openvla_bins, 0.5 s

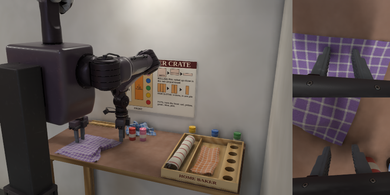R -131 218 1534, 0 96 28, 12 -27 95, 36. L -367 229 1563, 0 96 28, 45 -25 86, 36. Base. Camera 672, 0 -96 -28

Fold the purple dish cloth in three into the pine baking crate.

118 115 113 129 148 131 83 122 127 131 128 128 128 84 128 128 128
